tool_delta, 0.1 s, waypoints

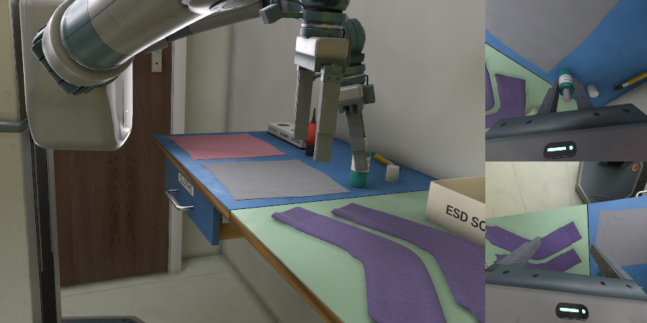R 120 178 770, 0 100 0, -12 0 99, 128. L 266 266 994, 24 97 -8, 29 0 96, 34. Base. Camera 1139, 1 27 96, 100 -6 0

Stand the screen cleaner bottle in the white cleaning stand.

R500500500500500500500 L499497474500500500495 B500500500
